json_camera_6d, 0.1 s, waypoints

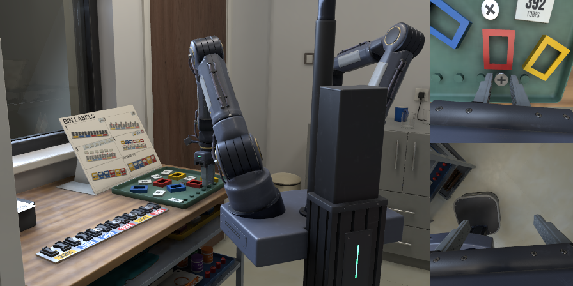R 433 -61 1652, 0 98 22, 94 -7 34, 110. L -25 142 1628, -1 98 22, 55 -18 81, 29. Base. Camera 523, 0 -98 -22
{"right": {"position": [0.433, -0.061, 1.652], "rotation": [-0.345, -0.204, 0.916, 0.939, -0.071, 0.337], "gripper": 0.110}, "left": {"position": [-0.025, 0.142, 1.628], "rotation": [-0.833, -0.128, 0.539, 0.554, -0.181, 0.813], "gripper": 0.029}, "base": [0.000, 0.000, 0.000]}

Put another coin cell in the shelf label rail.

{"right": {"position": [0.433, -0.061, 1.652], "rotation": [-0.345, -0.205, 0.916, 0.939, -0.072, 0.337], "gripper": 0.110}, "left": {"position": [-0.025, 0.142, 1.628], "rotation": [-0.827, -0.129, 0.548, 0.563, -0.181, 0.807], "gripper": 0.018}, "base": [0.001, -0.001, -0.001]}
